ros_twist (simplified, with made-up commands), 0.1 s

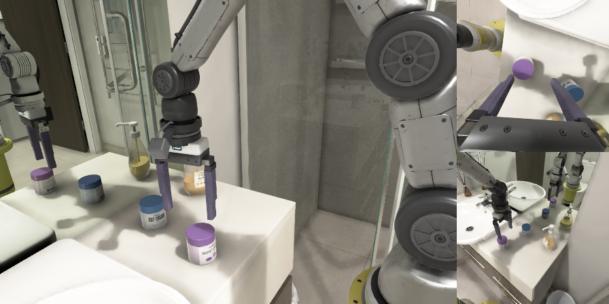R 355 -146 98, 1 0 -100, 98 -19 1, 80. Camera 166 363 429, 20 -90 -38, -98 -19 -4

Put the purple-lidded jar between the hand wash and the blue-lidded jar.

twist: {linear: {x: -0.053, y: 0.039, z: -0.036}, angular: {x: -0.02, y: -0.04, z: -0.19}}
gripper: {position: 0.080}
